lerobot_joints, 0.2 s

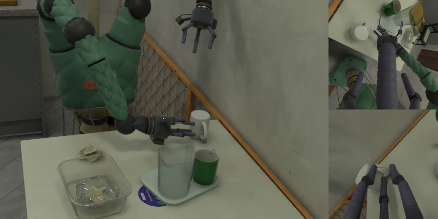R joints -9 74 24 59 91 57 39, 580 243 81, 9 98 -16, 96 -13 -25, 32. L joints 28 -8 4 131 33 30 7, 419 301 333, 51 -33 -79, 75 -28 60, 102. Torso joints 232. Camera 1793 -345 867, -82 32 -47, 33 94 8
{"right_j1.pos": -8.8, "right_j2.pos": 74.1, "right_j3.pos": 24.1, "right_j4.pos": 58.6, "right_j5.pos": 90.8, "right_j6.pos": 57.4, "right_j7.pos": 39.4, "right_grip.pos": 32, "left_j1.pos": 28.3, "left_j2.pos": -8.3, "left_j3.pos": 4.1, "left_j4.pos": 131.3, "left_j5.pos": 33.5, "left_j6.pos": 30.3, "left_j7.pos": 7.3, "left_grip.pos": 100, "t1.pos": 231.6}

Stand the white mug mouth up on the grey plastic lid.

{"right_j1.pos": -9.1, "right_j2.pos": 81.0, "right_j3.pos": 16.5, "right_j4.pos": 55.6, "right_j5.pos": 81.4, "right_j6.pos": 59.9, "right_j7.pos": 70.9, "right_grip.pos": 32, "left_j1.pos": 28.3, "left_j2.pos": -8.3, "left_j3.pos": 4.1, "left_j4.pos": 131.3, "left_j5.pos": 33.5, "left_j6.pos": 30.4, "left_j7.pos": 7.3, "left_grip.pos": 100, "t1.pos": 231.5}
